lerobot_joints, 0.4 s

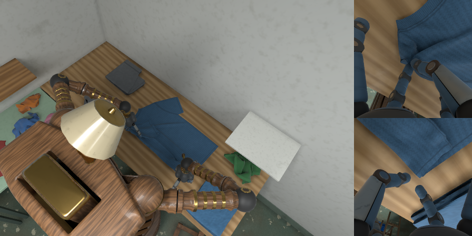R joints 54 90 -135 133 -124 58 -1, 414 -246 862, 0 0 -100, 0 -100 0, 22, tips 0 -21 179, 146 0 157, 0 21 179, -146 0 158. L joints 71 80 -125 126 -120 69 64, 453 316 858, -1 0 -100, 100 0 -1, 0, tips 0 7 180, 116 0 177, 0 -11 184, -116 0 177. Torso joints 432. Base. Camera -34 -431 2520, 41 27 -87, 63 -77 6
{"right_j1.pos": 53.5, "right_j2.pos": 90.4, "right_j3.pos": -135.3, "right_j4.pos": 132.6, "right_j5.pos": -124.3, "right_j6.pos": 58.2, "right_j7.pos": -0.8, "right_grip.pos": 11, "right_thumb_x.pos": 0.0, "right_thumb_y.pos": -20.5, "right_thumb_z.pos": 178.6, "right_index_x.pos": 145.8, "right_index_y.pos": 0.0, "right_index_z.pos": 157.4, "right_middle_x.pos": -0.3, "right_middle_y.pos": 20.6, "right_middle_z.pos": 178.7, "right_ring_x.pos": -145.9, "right_ring_y.pos": 0.0, "right_ring_z.pos": 157.7, "left_j1.pos": 70.5, "left_j2.pos": 80.2, "left_j3.pos": -125.3, "left_j4.pos": 126.2, "left_j5.pos": -120.1, "left_j6.pos": 69.1, "left_j7.pos": 64.1, "left_grip.pos": 0, "left_thumb_x.pos": 0.0, "left_thumb_y.pos": 6.7, "left_thumb_z.pos": 179.7, "left_index_x.pos": 116.0, "left_index_y.pos": 0.0, "left_index_z.pos": 177.0, "left_middle_x.pos": -0.4, "left_middle_y.pos": -11.1, "left_middle_z.pos": 183.8, "left_ring_x.pos": -115.8, "left_ring_y.pos": 0.0, "left_ring_z.pos": 177.2, "t1.pos": 432.2, "forward.pos": 0.0, "left.pos": 0.0, "turn_left.pos": 0.0}

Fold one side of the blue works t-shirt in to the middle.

{"right_j1.pos": 53.5, "right_j2.pos": 90.4, "right_j3.pos": -135.3, "right_j4.pos": 132.6, "right_j5.pos": -124.3, "right_j6.pos": 58.2, "right_j7.pos": -0.8, "right_grip.pos": 11, "right_thumb_x.pos": 0.0, "right_thumb_y.pos": -20.6, "right_thumb_z.pos": 178.6, "right_index_x.pos": 146.1, "right_index_y.pos": 0.0, "right_index_z.pos": 157.1, "right_middle_x.pos": -0.3, "right_middle_y.pos": 21.0, "right_middle_z.pos": 178.8, "right_ring_x.pos": -146.0, "right_ring_y.pos": 0.0, "right_ring_z.pos": 157.8, "left_j1.pos": 70.6, "left_j2.pos": 82.2, "left_j3.pos": -123.9, "left_j4.pos": 123.4, "left_j5.pos": -113.5, "left_j6.pos": 69.1, "left_j7.pos": 59.1, "left_grip.pos": 0, "left_thumb_x.pos": 0.0, "left_thumb_y.pos": -26.7, "left_thumb_z.pos": 154.7, "left_index_x.pos": 115.6, "left_index_y.pos": 0.0, "left_index_z.pos": 177.2, "left_middle_x.pos": -0.1, "left_middle_y.pos": 43.1, "left_middle_z.pos": 140.0, "left_ring_x.pos": -115.4, "left_ring_y.pos": 0.0, "left_ring_z.pos": 177.4, "t1.pos": 432.2, "forward.pos": 0.0, "left.pos": 0.2, "turn_left.pos": 0.0}
